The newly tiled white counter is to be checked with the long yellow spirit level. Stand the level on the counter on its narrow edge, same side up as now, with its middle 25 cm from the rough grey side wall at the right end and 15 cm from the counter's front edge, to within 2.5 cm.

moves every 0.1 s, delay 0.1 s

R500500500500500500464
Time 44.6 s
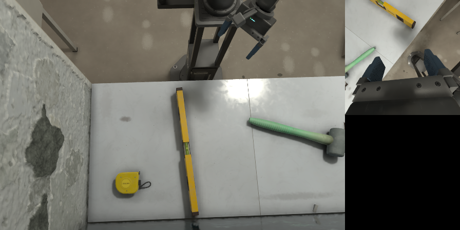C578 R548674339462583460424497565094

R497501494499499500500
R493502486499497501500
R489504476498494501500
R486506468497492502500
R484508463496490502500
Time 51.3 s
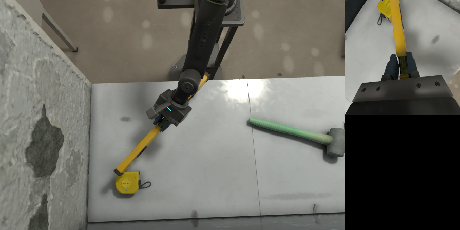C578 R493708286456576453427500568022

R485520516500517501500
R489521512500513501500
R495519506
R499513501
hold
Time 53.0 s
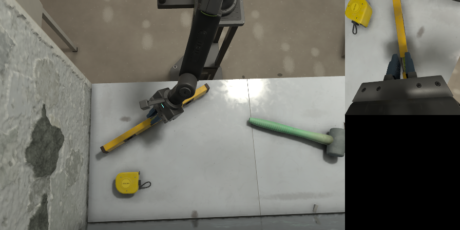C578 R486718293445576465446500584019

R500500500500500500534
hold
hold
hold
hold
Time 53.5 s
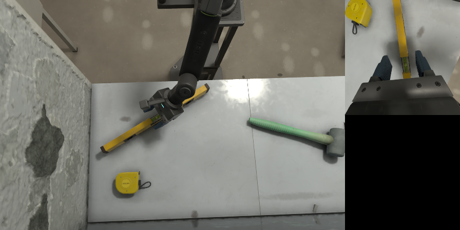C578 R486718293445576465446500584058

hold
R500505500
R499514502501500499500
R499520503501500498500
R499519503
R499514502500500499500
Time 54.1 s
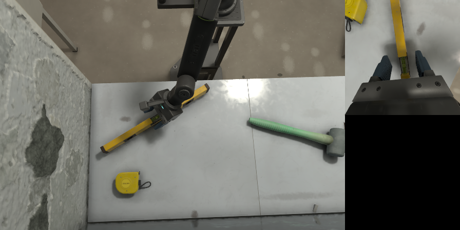C578 R486724294446577466446500584058

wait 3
R500500500500500500460
R500500500500500500460
R500500500500500500460
hold
hold
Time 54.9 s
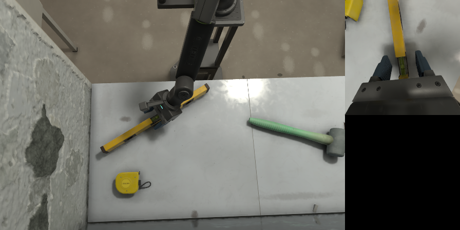C578 R486726294446577466446500584058

R500500500500500500460
R500500500500500500460
R500500500500500500467
hold
hold
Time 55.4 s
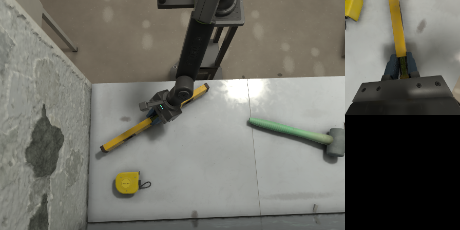C578 R486726294446577466446500584022

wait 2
R500498500
R501493500
R501486499
R500479499
R501480499
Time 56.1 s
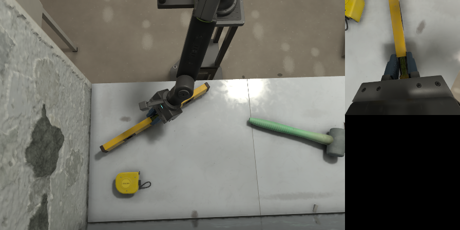C578 R486724294447577466446500584022

R502488498
R502496497
hold
hold
hold
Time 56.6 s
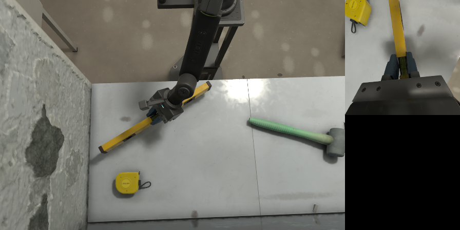C578 R487719293446577466446500584022

R500507500
R500514500
R500517501
R500514501
R500510500
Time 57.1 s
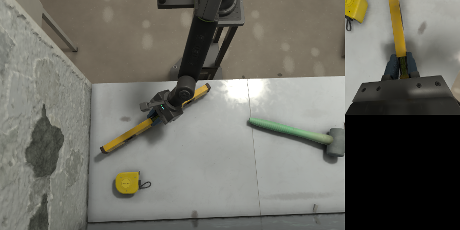C578 R487724293446577466446500584022

R500506500
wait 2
R500501500500500500540
R500500500500500500540
R500500500500500500540
R500499500500500500540
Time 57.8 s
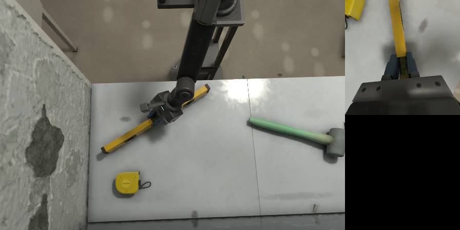C578 R486726293446577466446500584022

R501496501500500500540
R502491501500500501540
R504483502499500502540
R507474504499500502540
R511465507498500503536
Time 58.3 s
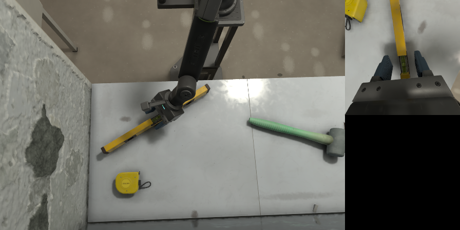C578 R487722293445576465446500584059

R514460509497500504500
R515459510498501504500
R516462510498501503500
R515469509498500503500
R512477507
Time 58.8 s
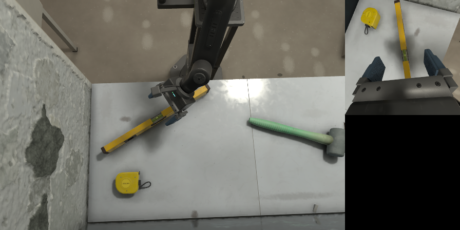C578 R494703298441571462447500585094

R507488504500500501500
hold
hold
hold
hold
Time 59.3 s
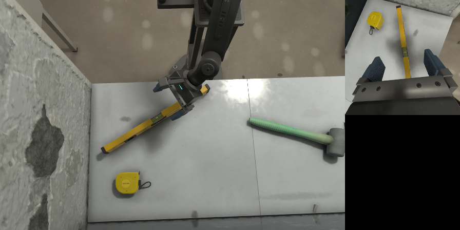C578 R498696300439570462447500585094

hold
hold
hold
hold
hold
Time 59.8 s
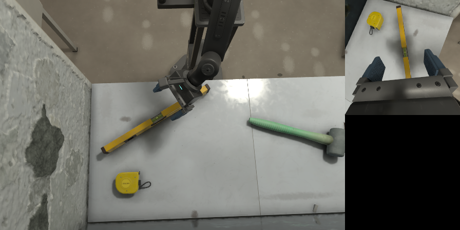C578 R498696300439570462447500585094

done
